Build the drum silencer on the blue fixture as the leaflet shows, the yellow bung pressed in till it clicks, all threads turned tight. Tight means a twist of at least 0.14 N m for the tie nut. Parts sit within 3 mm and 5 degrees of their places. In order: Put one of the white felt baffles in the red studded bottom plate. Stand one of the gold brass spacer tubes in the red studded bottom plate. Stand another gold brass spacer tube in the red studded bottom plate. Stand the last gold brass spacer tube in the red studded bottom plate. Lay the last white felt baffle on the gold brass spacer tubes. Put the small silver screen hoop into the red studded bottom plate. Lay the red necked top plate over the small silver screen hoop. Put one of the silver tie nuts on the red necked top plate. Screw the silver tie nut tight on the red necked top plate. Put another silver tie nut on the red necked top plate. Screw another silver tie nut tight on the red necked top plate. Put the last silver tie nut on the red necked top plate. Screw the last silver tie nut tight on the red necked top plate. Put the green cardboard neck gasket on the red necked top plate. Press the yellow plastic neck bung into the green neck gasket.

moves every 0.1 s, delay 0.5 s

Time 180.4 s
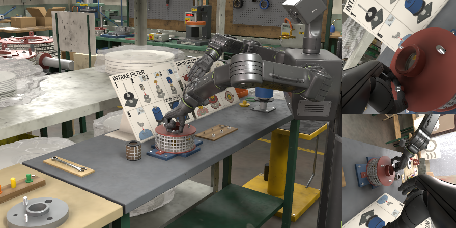C516 R526595700448584514473500404073t513497604i518582605m504581605r489582602l477582589e594572776 L502632635490598484581499442002t515471590i516449591m505464555r492466550l482466545e556559567

Lt502493498i498503499m500500505r500500503l500501503e492472555
L501498499499487501500t503486494i500509496m500500501r500500501l500500501
L501499498499520501500t503482490i502515491m500500497r500500498l501500498
L501499498500547500500t502486492i501512493e510510457
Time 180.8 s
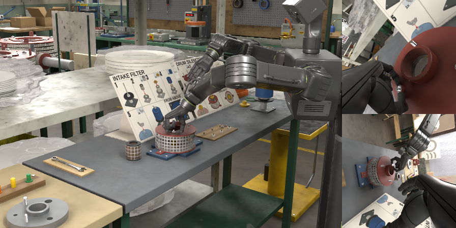C516 R526595700448584515473500404073t513497604i518582605m504581605r489582602l477582589e594572776 L502633635499598482599499488006t513474590i518449591m505464557r492466551l482466546e553561572

L501499498500563500500t502485492m500500497r500500498l501500498e515522438
L501499498500571500500t502487493i500510494m500500497r500500498l500500498
L501499498500574501500t502490495i498508496r500500498e521524441
L500498498501566502500t502491496i498506497m500500497r500500498l500500498
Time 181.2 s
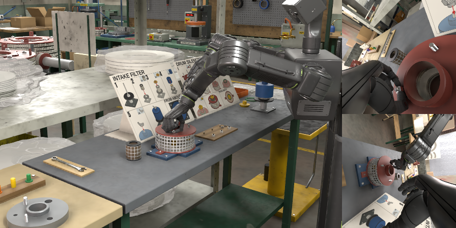C516 R526595700448584514473500404073t513497604i518582605m504581605r489582602l477582589e594572776 L502632635506598482595500530003t514472590i517450591m505464560r492466554l482467549e550553588

L500498498501546502500t502493497r500500498
Lt501494497i501506497m500499498r500500498l500499498
Lt500495498i501505498r500499498
Lt500496498i501504498m500499499
